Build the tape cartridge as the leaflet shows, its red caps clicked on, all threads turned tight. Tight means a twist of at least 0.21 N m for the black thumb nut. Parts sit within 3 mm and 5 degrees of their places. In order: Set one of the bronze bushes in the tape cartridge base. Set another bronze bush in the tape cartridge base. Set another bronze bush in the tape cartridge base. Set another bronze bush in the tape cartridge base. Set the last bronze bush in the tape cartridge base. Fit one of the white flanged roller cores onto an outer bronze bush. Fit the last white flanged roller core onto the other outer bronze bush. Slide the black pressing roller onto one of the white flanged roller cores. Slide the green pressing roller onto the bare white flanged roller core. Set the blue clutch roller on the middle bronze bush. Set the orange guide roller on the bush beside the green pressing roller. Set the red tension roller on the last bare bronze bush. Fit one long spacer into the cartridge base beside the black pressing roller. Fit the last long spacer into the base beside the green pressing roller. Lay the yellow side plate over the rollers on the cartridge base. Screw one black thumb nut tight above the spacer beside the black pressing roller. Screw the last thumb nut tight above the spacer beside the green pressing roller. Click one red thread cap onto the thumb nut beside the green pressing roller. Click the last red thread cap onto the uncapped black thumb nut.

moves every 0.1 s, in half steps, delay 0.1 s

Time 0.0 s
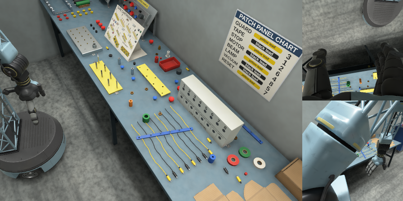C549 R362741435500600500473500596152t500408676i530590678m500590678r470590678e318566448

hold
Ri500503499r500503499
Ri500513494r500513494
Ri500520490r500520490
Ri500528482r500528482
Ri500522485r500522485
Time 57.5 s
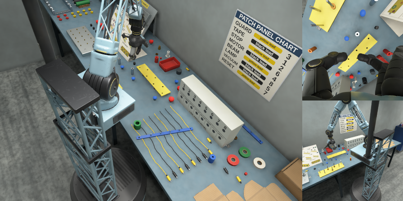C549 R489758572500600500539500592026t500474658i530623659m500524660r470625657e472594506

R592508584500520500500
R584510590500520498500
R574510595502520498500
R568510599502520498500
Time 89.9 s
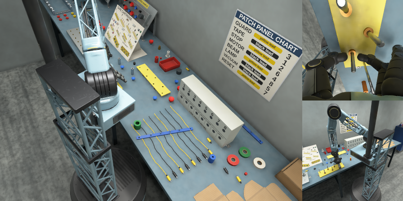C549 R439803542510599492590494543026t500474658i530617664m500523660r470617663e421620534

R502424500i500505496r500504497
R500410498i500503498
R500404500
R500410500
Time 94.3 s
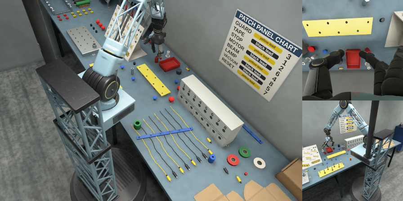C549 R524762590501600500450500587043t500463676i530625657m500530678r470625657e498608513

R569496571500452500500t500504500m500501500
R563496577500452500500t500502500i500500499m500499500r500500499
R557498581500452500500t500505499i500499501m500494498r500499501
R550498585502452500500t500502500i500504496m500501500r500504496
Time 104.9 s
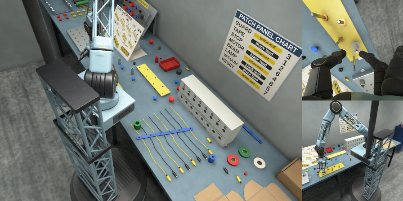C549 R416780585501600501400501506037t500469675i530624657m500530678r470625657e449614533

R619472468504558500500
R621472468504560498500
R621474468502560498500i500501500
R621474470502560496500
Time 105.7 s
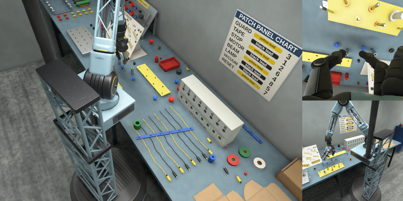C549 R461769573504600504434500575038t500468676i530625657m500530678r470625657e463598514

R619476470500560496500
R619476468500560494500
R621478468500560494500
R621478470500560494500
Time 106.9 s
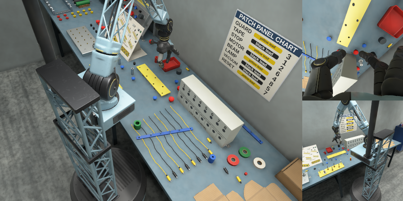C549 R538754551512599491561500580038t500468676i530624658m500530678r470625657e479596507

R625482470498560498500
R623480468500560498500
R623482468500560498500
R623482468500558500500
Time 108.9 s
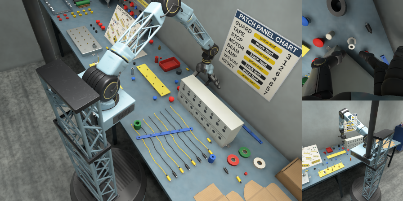C549 R601784536498599484599499486038t500468676i530624658m500530678r470625657e522637522

R496536496500500502500
R496554496
R498556500t500503500m500498500
R498544500t500506500m500494500
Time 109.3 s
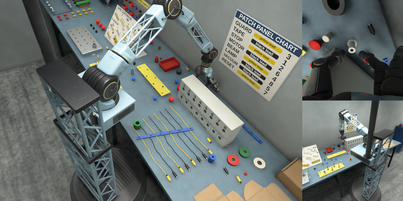C549 R601792535497599484599501485038t500468676i530624658m500530678r470625657e525641523

R500524502e502518510
R500510500t500506500m500494500
Rt500506500m500494500
Rt500506500m500494500
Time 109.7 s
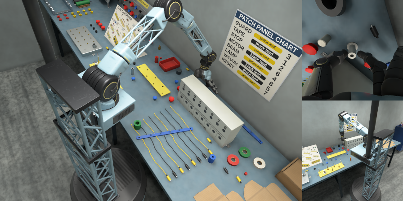C549 R601797535497599484599500485026t500474676i530624658m500523678r470625657e526645525

Rt500506500m500494500
Rt500503500m500498500
Rt500504498i500499500m500494497
R500498500t500507497i500496503m500488495r500496504
R500490500t500510496i500492506m500484493r500491507
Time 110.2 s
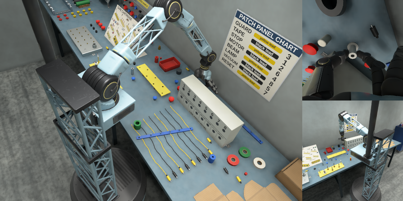C549 R601797535497599484599500486019t500478677i530624658m500520679r470625657e526645525

R500478500i500492506m500485494r500491507
R500460500i500495504r500492506
R500442498i500498502m500485495r500492506
R500422500i500499500r500492505
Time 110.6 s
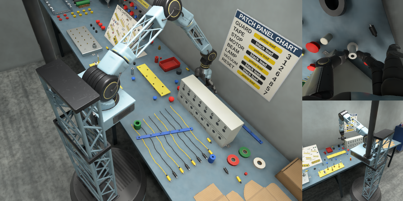C549 R601793535497599484599500486017t500479676i530609669m500519678r470615664e525642524

R500408500r500492505
R500402500i500498501r500492505
R502400498i500494504r500492505
R502398500i500493504r500492505
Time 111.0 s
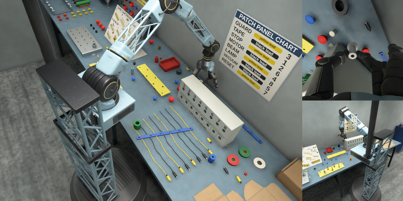C549 R601776535498599485599500486017t500479676i530608670m500519678r470606671e519631520

R496402506
R469426535500496500500i500498501r500497501
R439456567500494500500i500498501r500499500
R411484580498492500500
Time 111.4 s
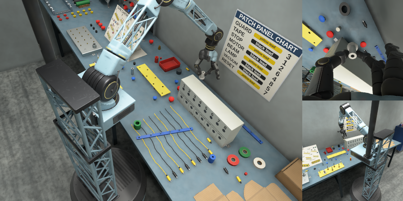C549 R600758536498599485599500486017t500479676i530601674m500519678r470599675e512620516

R395500568498490500500r500498501
R385506550498490502500
R381508538500490502500e428474515
R377508530500490500500
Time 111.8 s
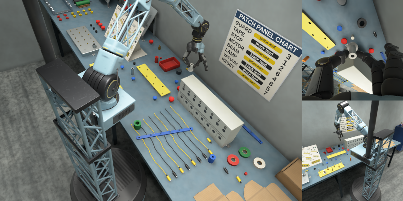C549 R582755551499599484600499492017t500479676i530600674m500519678r470598675e499615521

R374508522500490500500i500498500r500499500
R372508514500490500500
R374510506500492502500i500498501r500499500
R374510502500492502500i500497501r500499500
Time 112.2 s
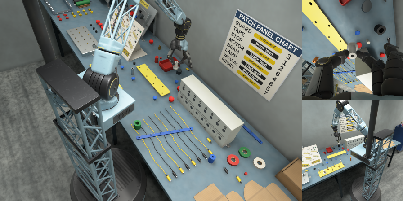C549 R553757557501599485600499500017t500479676i530598675m500519678r470595676e483609522

R374510496500490502500
R372510492500490502500
R374510490500490500500
R374512488498490500500
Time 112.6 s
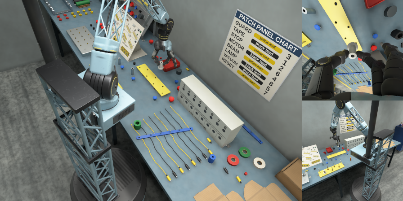C549 R527759557501599485600500507017t500479676i530595676m500519678r470594676e470602519

R374512484498490502500
R374512482500492502500
R376512480500492502500
R374514478500490502500
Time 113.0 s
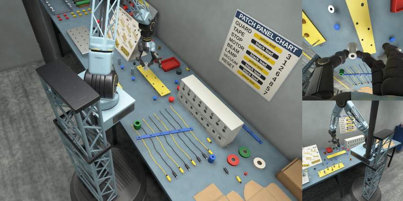C549 R501762554502599485599500513017t500479676i530595676m500519678r470594676e457598516

R374514478500490500500
R376514476500490500500
R376514472500490502500
R378516472500490502500
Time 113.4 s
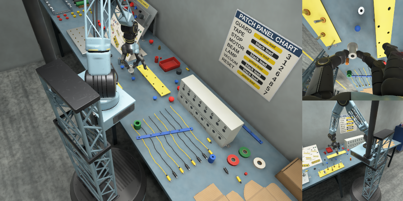C549 R478764551504599485598499519017t500479676i530595676m500519678r470594676e444595512

R380518472498492502500
R388524474498492502500
R402530474500492502500
R426530481
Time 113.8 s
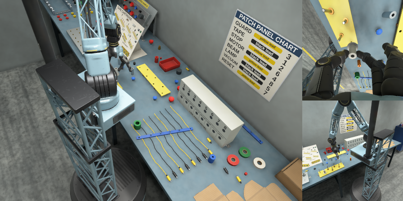C549 R450769545504599485596500527017t500479676i530595676m500519678r470594676e431595510

R448528485500496500500
R472516493
R490506498
hold
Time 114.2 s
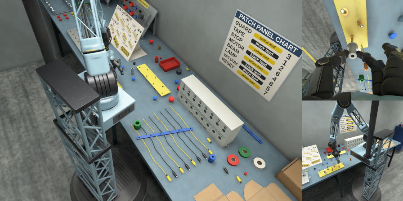C549 R439774542505599485595499530017t500479676i530595676m500519678r470594676e424598512

R502500498500500502500
hold
hold
R502510502
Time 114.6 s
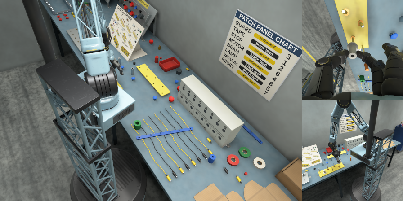C549 R438774542505599485595500530017t500479676i530595676m500519678r470594676e425598512

R502520504
R502524504
R502520502
R500522498
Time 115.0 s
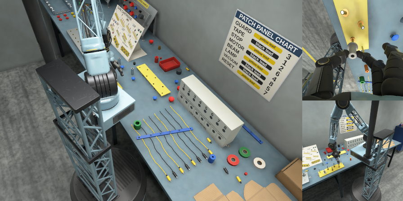C549 R439777542505599485595500530017t500479676i530595676m500519678r470594676e425601515

R500528498
R498536500
R500542500
R500546500
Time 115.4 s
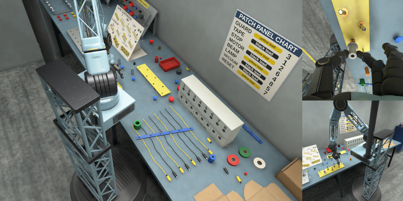C549 R439782542505599485595500530017t500479676i530595676m500519678r470594676e425605520

R500546500
R500532500
R500516500t500507497m500489496
R500506500t500502499m500496499
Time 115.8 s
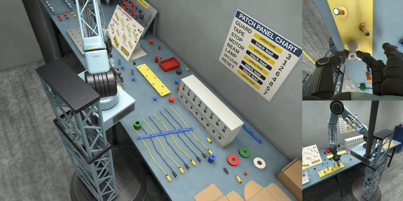C549 R439792542505599485595500530017t500479676i530595676m500519678r470594676e425612528

R500504500t500499500m500501500
hold
Rt500499500m500501500
Rt500499500m500501500
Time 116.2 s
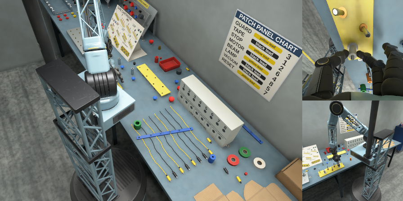C549 R439793543505599485595500530020t500477676i530595676m500521678r470594676e425612528

Rt500497500m500503500
Rt500493500i500510495m500507500r500510495
Rt500491500i500517491m500508500r500517491
Rt500494500i500517491r500517491
Ri500516490r500516490
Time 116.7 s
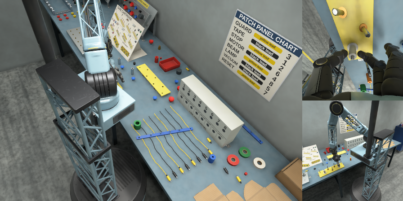C549 R439793543505599485595500530031t500472676i530602672m500526678r470602673e425612528

R500496498t500499500i500514490r500514490
R500486498i500511491r500512491
R504470500t500498500i500507494m500502500
R516450502502496500500t500495500m500505500
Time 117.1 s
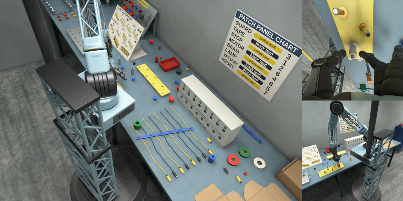C549 R439792542505599485595500530037t500469676i530621661m500529678r470621661e425611527

R534436507502488500500t500491500i500502498m500508500r500501499
R560428509502476500500t500490500m500510500
R582430514502468502500i500501499r500502498
R602440514502462502500
